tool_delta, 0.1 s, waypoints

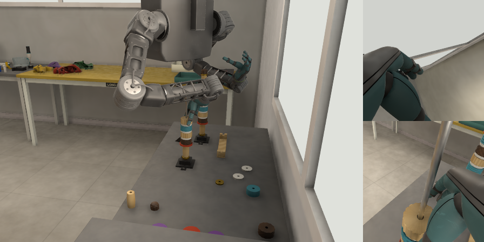R 32 466 1308, -38 92 -3, -10 -1 100, 69, tips 15 -10 123, 15 104 124, 7 44 74, -10 40 66. L 250 203 1445, -67 -63 -39, -67 29 68, 96, tips 15 12 123, 21 -106 124, 4 -106 125, -13 -107 122. Base. Camera 695, 0 34 94, 100 -1 0

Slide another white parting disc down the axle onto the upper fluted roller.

R464495483500501499475t500520501i500484501m500500500r500500500 L500499499 B500500500
